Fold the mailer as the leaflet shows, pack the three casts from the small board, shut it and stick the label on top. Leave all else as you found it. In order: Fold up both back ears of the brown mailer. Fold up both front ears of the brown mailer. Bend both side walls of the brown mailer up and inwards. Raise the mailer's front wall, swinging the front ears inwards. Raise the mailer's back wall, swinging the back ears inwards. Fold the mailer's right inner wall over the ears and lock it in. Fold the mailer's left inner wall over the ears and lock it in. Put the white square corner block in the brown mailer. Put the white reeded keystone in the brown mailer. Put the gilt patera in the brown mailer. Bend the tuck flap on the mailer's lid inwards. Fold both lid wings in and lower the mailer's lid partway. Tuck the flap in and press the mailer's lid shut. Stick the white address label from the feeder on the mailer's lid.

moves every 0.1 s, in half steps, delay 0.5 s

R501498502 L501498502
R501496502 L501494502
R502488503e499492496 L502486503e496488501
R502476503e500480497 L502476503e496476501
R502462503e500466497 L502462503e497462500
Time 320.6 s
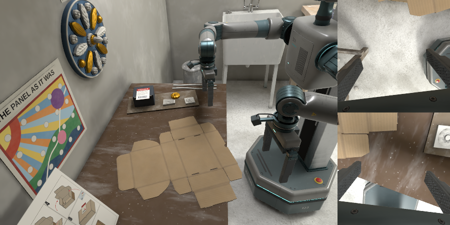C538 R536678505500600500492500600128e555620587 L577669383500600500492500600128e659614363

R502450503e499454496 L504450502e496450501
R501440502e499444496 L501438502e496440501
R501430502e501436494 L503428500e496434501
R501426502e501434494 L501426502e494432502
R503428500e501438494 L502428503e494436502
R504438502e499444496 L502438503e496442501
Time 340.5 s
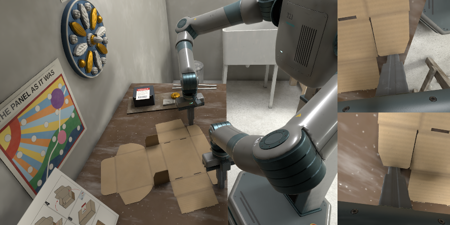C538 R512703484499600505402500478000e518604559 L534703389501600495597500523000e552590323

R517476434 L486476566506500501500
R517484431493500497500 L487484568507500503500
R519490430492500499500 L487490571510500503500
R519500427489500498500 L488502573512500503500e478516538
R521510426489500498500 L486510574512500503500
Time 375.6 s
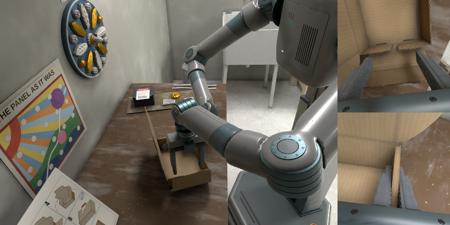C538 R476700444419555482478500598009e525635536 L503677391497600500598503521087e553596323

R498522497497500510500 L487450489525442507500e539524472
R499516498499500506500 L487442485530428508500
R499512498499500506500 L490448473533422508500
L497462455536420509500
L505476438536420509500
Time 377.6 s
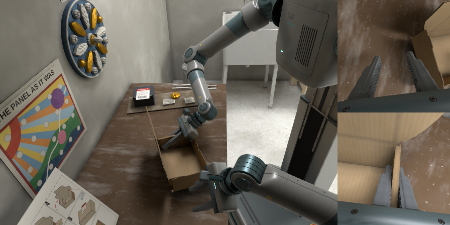C538 R476700444420557481477500597009e525634537 L506676356450581530488459590051e616625299

L479508598
L483494583501500502500
L486484569
L488474563
L489470564496502498500
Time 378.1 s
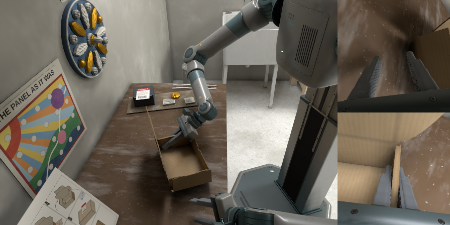C538 R476700444420557481477500597009e525634537 L505694361441559554485426565051e627639308

L489470567488502497500
L489472567472500495500
L488478563455496495500
L488488563439494497500
L486502566426492499500
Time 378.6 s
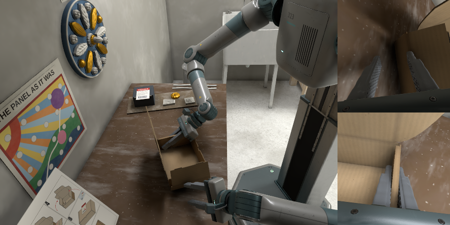C538 R476700444420557481477500597009e525634537 L501692377439556556486423562052e623646315

L483516562416490503500
L477526536412488511500
L476536517417488518500
L474546494423490523500
L471556474435492526500
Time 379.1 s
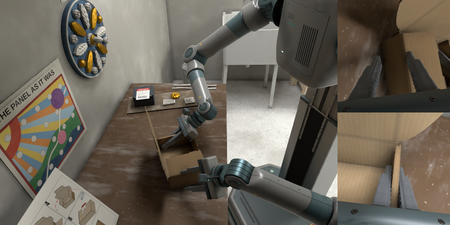C538 R476700444420557481477500597010e525634537 L499687387440568542483438576050e614650321

L459558456451494528500
L454560442466496524500e515508504
L462562443477496512500e509502496
L477564447480494500500e500500497
hold
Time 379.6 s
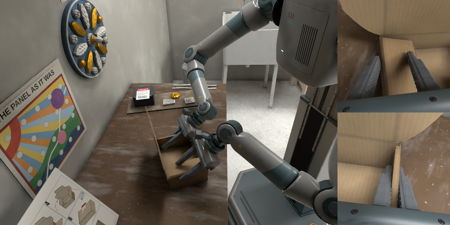C538 R476700444420557481477500597009e525634536 L495687397431572500480481596054e601659341

L495564459482492486507
L495564459
hold
hold
hold
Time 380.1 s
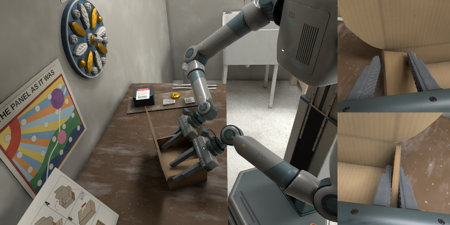C538 R476700444420557482478500598009e525635536 L488686395416554490483491598055e604661342

hold
hold
hold
hold
hold
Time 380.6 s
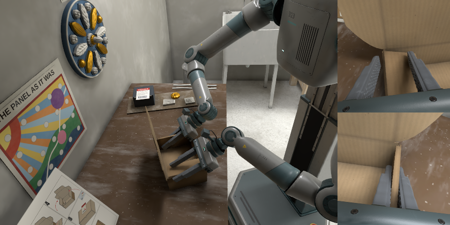C538 R476700444420557482478500598009e525635536 L488686395416553490483491598055e604661341

hold
hold
hold
hold
hold
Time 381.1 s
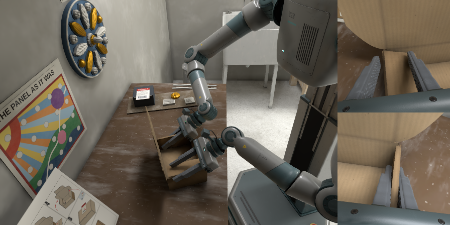C538 R476700444420557482478500598009e525635536 L488686394416553490483491598055e604661341

hold
hold
hold
L499544461
L502526464486490483500
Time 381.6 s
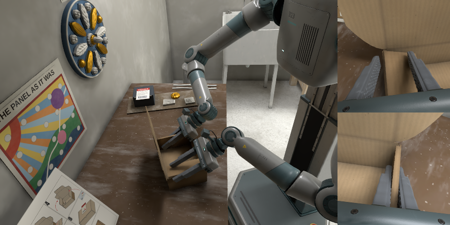C538 R476700444420557482478500598009e525635536 L488686394416553490483491598055e604661341

L505520469504492485500
L509514474525494487500
L512512482547498491500e530486459
L516506488559500493500
L518500497567502494500
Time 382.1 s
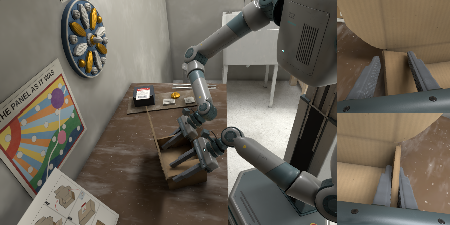C538 R476700444420557482479500598009e525635536 L488686394416553490483492598055e604661341

L518492504566504497510
L511490505550504498500
hold
L503496500512502499490
hold
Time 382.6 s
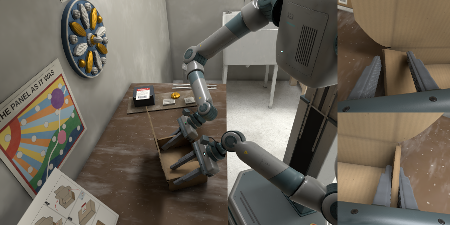C538 R476700443420557482478500598009e525635536 L489687391419558500480473594052e608660337

hold
hold
hold
hold
hold
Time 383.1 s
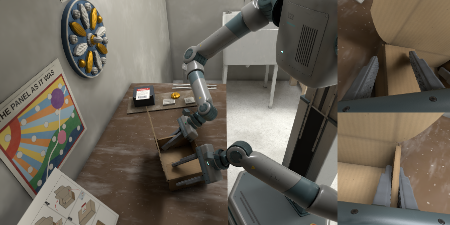C538 R476700443420557482478500598009e525635536 L491685392420557519482446582062e614657330

hold
L503502505
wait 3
L501500502
hold
hold
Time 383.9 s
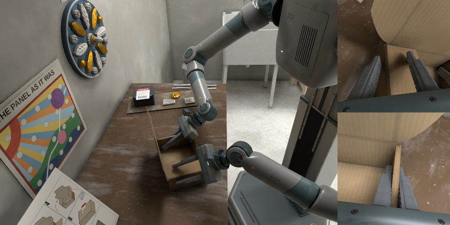C538 R476700443420557482478500598009e525635536 L491685392420557520482445582052e614657330

L500506500488498501500
L498514497476498500500
L497520495464496501500
L494522492457496501500e474514533
L495522489454494501500
L493520487454496501500
L492520486453496499500
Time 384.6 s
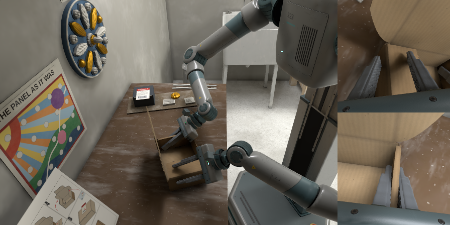C538 R476700443420557482478500598009e525635536 L492686392420557518482447583052e614657330

L490518485453496499500
L489520491456498500500
L487518495460498499500
L489514498472498498500
hold
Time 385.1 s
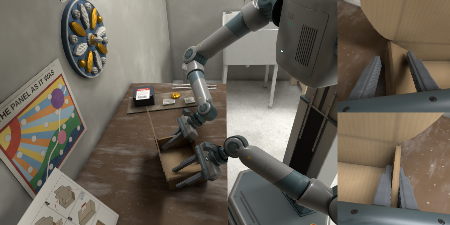C538 R476700443420557482478500598009e525635536 L491690391419559502480470593052e611660337

hold
L500500500
hold
hold
L500500500500500500460
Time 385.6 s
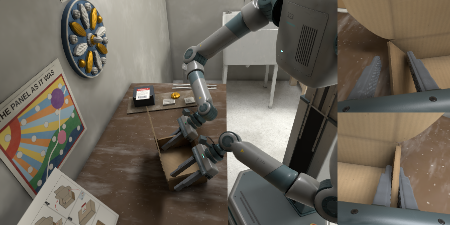C538 R476700443420557482478500598009e525635536 L488693389420557483478499598052e606662343

L500500500500500500460
L500500500500500500461
hold
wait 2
L500504497498500501496e495496496
L500514497500500500504
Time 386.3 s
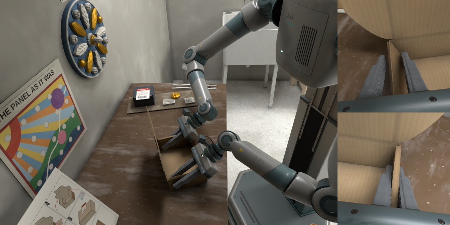C538 R476700443420557482478501598009e525635536 L488694389420557483479500598017e605663344

L500524497
L502530499
L500538500
L500542500498500497500
L498542501499500498500
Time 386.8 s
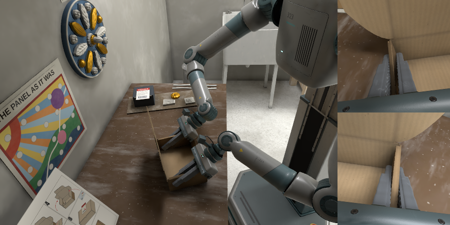C538 R476700443420557482478501598009e525635536 L488694389420557483479500598012e605662344

L498540501500500500500
L498538501501500504500
L498534501499500506500
L497536500499500508500
L496538501498500511500
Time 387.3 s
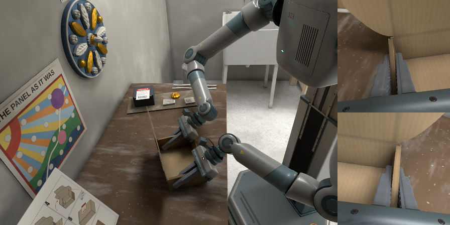C538 R476700443420557482478500598009e525635536 L488696388419555482479500598009e606663344

L496536501496500515500
hold
hold
hold
L494530499
